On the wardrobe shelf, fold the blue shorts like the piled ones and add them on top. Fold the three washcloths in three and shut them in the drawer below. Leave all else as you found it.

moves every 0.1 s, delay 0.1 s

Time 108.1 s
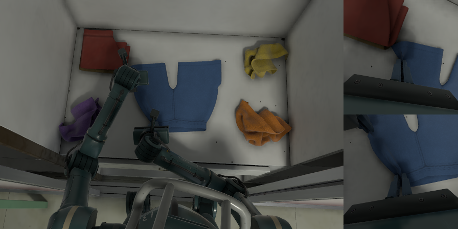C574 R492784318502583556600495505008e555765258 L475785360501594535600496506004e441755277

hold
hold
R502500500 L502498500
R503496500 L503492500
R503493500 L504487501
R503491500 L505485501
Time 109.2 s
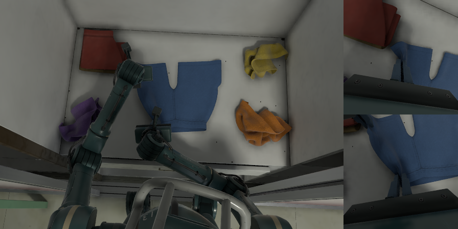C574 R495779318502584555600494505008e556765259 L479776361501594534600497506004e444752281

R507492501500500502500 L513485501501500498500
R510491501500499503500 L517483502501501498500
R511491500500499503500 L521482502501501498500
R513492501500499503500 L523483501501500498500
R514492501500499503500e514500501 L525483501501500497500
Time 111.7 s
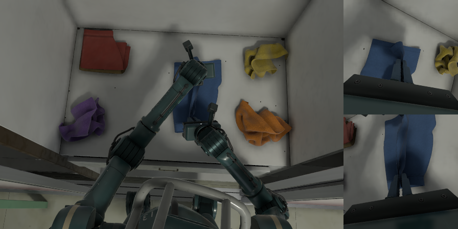C574 R525776320475581554597521513008e586768245 L534773364519589542598479502004e477741285

R507508500500499503500 L514516501e501494504
R506507501500499503500 L511516502501500499500e503495502
R504505500 L508509501
hold
L500501500500500499500
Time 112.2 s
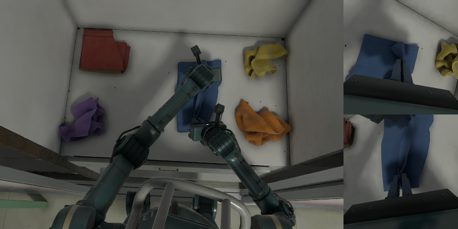C574 R528779321470579553595526515008e591768241 L541780365520588543597478501004e480739286

hold
hold
hold
R502500500500501498505 L503499500500500499510
R505500500500501496517 L506499501500501498521
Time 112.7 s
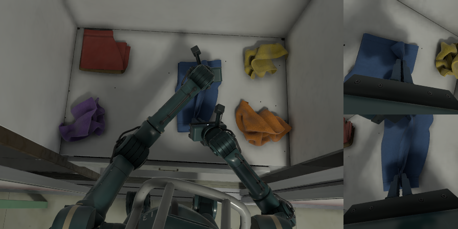C574 R528779321471579553596526514008e591768241 L541780365520588542597477501004e479739285

R507499500500501495500 L508499501500501497500
R508499501500502495519 L507500501500501497523
R508500501500502495500 L508500500499501496500
R507500500500502495516 L508500500499501496518
R507500500500501495500 L508499500500501497500e500497502
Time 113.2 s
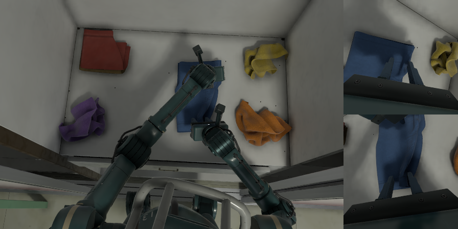C574 R532779321479582554598517512042e591768243 L545780365526587541596471500041e481738286

R507500501500501495500 L507499501500501497500
hold
hold
hold
R502502500500501497500 L505500500500500498500
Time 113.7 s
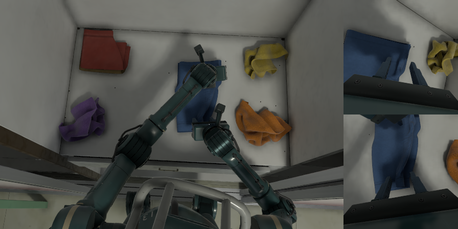C574 R534779321484583554599512510050e591767244 L547780365530586541595468499050e481737286

R505504500500502495500 L509500500500501496500
R507503500500502494500 L511499500499501494500
R509502500500502493500 L509500500499501494500
R510501501500502492500 L510499501499501494500e499496503
R512500501500502492500 L510500501499502495500e499494504
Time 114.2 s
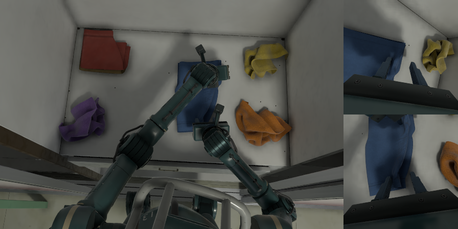C574 R537781321494584555600502507050e591767245 L551779365537584540592460498050e482736286

R515499501500502491500 L510500501500501495500
R516499501500502492500 L510499500500501495500
R510499500500502495500 L506500500
R504500500
hold
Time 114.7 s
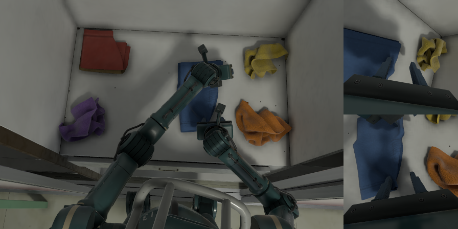C574 R543780322506583555599490504050e592766247 L556779366544581538589454497050e483734287

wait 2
R500498500e502496503 L500498500
R500491500e502489503 L500491500e499491500
R500482500e500482502 L500482500e499483501
R500476500e499479501 L500476500500500499500e499478501
R500474500e499478502 L500474500e499478500
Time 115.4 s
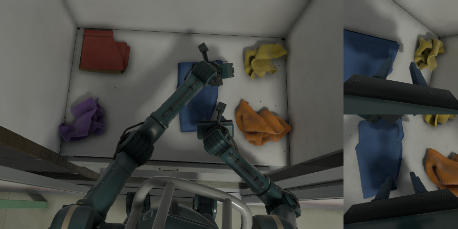C574 R543776322507584555599490503050e593762248 L556775366544581538589454497050e483731287

R500476500e499478502 L500476500e500478500
R499481500e500479500 L500481500e501478500
R499488500e500482498 L500488500e502481499
R500496500
hold
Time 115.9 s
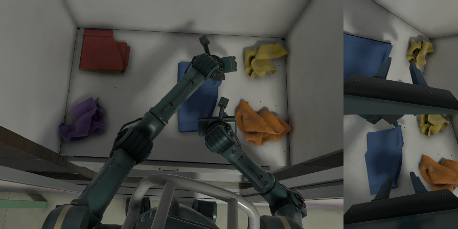C574 R543765322506583555599490503050e593751248 L556764366545581538588453497050e483720287

hold
hold
hold
R497500499499505503500 L481496498499495500500
R494500498497511506500 L463492496498489501500
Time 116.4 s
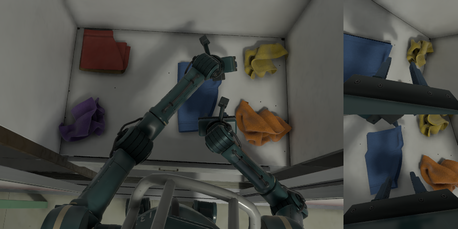C574 R543765322506584555599490503050e593750247 L555764366544581539588453497050e483719287

R492500497497513508500 L453490496498487501500
R492500497497513508500 L456489496498487500500
R494501497497513508500 L457491495498487500500
R493501497497513508500 L458491495498486501500
R493501497498513508500 L458492495497486501500
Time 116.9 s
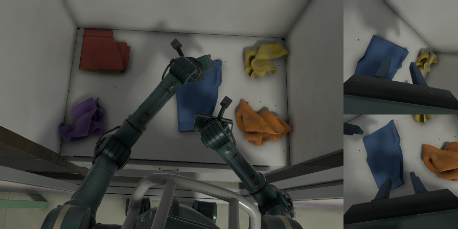C574 R540766320506588548598505480050e584753247 L532759363534583545587454519050e467732284

R493501497498513508500 L460492495497486501500
R494501497497513508500 L460494494498487501500e478509495
R494501497497513508500 L462495494498487500500
R494501498497513508500 L463496494498487500500
R494501498497514507500 L465497494498487500500
